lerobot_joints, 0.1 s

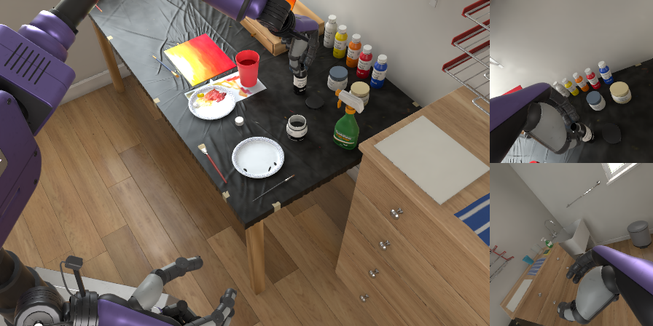R joints 47 22 -47 143 10 -97 132, 653 -14 355, 45 82 -35, 81 -54 -22, 73, tips 27 32 218, 41 131 220, 11 131 219, -17 70 115, -37 68 104. L joints -36 111 19 88 67 -63 93, 713 945 142, 0 -1 -100, -34 -94 1, 32, tips 26 -52 218, 41 -109 220, 11 -112 219, -17 -70 115, -37 -68 104. Torso joints 402. Camera 865 -407 1339, -17 58 -80, 97 22 -5
{"right_j1.pos": 46.6, "right_j2.pos": 22.2, "right_j3.pos": -46.7, "right_j4.pos": 143.4, "right_j5.pos": 10.1, "right_j6.pos": -97.3, "right_j7.pos": 131.7, "right_grip.pos": 43, "right_thumb_x.pos": 26.5, "right_thumb_y.pos": 32.1, "right_thumb_z.pos": 217.8, "right_index_x.pos": 41.0, "right_index_y.pos": 131.2, "right_index_z.pos": 219.5, "right_middle_x.pos": 10.6, "right_middle_y.pos": 131.1, "right_middle_z.pos": 219.2, "right_ring_x.pos": -17.4, "right_ring_y.pos": 70.0, "right_ring_z.pos": 115.4, "right_little_x.pos": -37.1, "right_little_y.pos": 68.4, "right_little_z.pos": 103.8, "left_j1.pos": -36.1, "left_j2.pos": 110.6, "left_j3.pos": 19.1, "left_j4.pos": 88.0, "left_j5.pos": 67.4, "left_j6.pos": -63.5, "left_j7.pos": 92.6, "left_grip.pos": 19, "left_thumb_x.pos": 26.4, "left_thumb_y.pos": -52.1, "left_thumb_z.pos": 217.8, "left_index_x.pos": 41.5, "left_index_y.pos": -109.1, "left_index_z.pos": 219.9, "left_middle_x.pos": 11.1, "left_middle_y.pos": -112.0, "left_middle_z.pos": 219.2, "left_ring_x.pos": -17.0, "left_ring_y.pos": -70.2, "left_ring_z.pos": 115.5, "left_little_x.pos": -36.9, "left_little_y.pos": -68.5, "left_little_z.pos": 104.4, "t1.pos": 402.3}

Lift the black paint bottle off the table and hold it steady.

{"right_j1.pos": 46.6, "right_j2.pos": 22.2, "right_j3.pos": -46.7, "right_j4.pos": 143.4, "right_j5.pos": 10.1, "right_j6.pos": -97.3, "right_j7.pos": 131.7, "right_grip.pos": 43, "right_thumb_x.pos": 26.5, "right_thumb_y.pos": 32.2, "right_thumb_z.pos": 217.9, "right_index_x.pos": 41.0, "right_index_y.pos": 131.3, "right_index_z.pos": 219.5, "right_middle_x.pos": 10.6, "right_middle_y.pos": 131.3, "right_middle_z.pos": 219.2, "right_ring_x.pos": -17.6, "right_ring_y.pos": 69.9, "right_ring_z.pos": 115.3, "right_little_x.pos": -36.6, "right_little_y.pos": 68.4, "right_little_z.pos": 103.9, "left_j1.pos": -36.1, "left_j2.pos": 110.6, "left_j3.pos": 19.1, "left_j4.pos": 88.0, "left_j5.pos": 67.4, "left_j6.pos": -63.5, "left_j7.pos": 92.7, "left_grip.pos": 13, "left_thumb_x.pos": 26.4, "left_thumb_y.pos": -57.1, "left_thumb_z.pos": 217.8, "left_index_x.pos": 41.5, "left_index_y.pos": -102.1, "left_index_z.pos": 219.9, "left_middle_x.pos": 11.1, "left_middle_y.pos": -107.0, "left_middle_z.pos": 219.2, "left_ring_x.pos": -17.9, "left_ring_y.pos": -70.2, "left_ring_z.pos": 115.4, "left_little_x.pos": -36.4, "left_little_y.pos": -68.5, "left_little_z.pos": 104.6, "t1.pos": 402.3}
